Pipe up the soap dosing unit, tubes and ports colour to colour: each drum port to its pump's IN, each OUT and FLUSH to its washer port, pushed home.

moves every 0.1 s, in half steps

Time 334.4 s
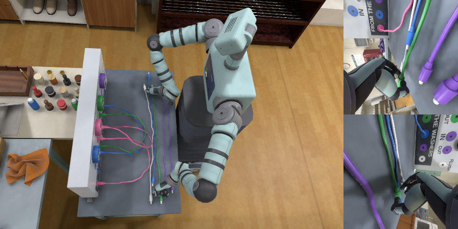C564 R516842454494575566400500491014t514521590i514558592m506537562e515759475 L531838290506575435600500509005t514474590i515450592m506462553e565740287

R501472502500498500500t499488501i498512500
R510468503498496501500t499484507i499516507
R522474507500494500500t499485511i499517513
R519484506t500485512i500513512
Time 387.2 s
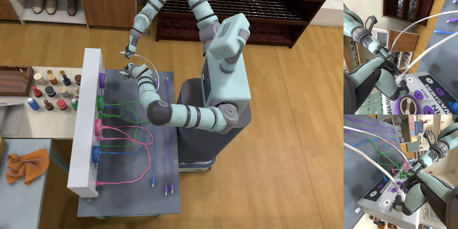C564 R475779466443582497504499400005t514526590i515549592m506538552e544697527 L477779435443582497505500400005t515474590i516451591m505462553e519708349

R502542499e492542503 L504544499e482568485
R504534499e494538500 L504534499e485558488
R506534498e494540502 L504534499e483560489
R506534498e496544506 L504534499e483562487
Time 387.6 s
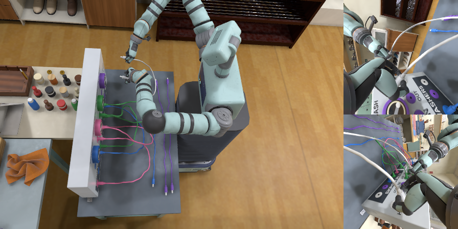C564 R475788466443582497504499400005t514526590i515549592m506538552e543707528 L477788435443582497505500400005t515474590i516451591m505462553e515723346

R503530497e496544508 L503532497e483562487
R503522497e501540508 L503524497e485556486
Re504526505 L504508499e490544489
L506496498e494522496
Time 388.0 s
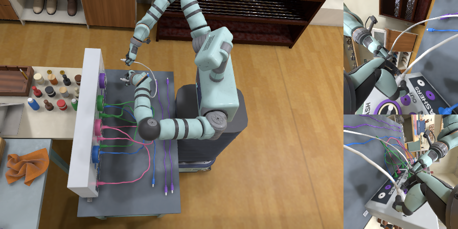C564 R475792466443582497504499400005t514526590i515549592m506538552e544715530 L477793435443582497505500400005t515474590i516451591m505462553e512734343

R506492498501500502500
hold
hold
hold
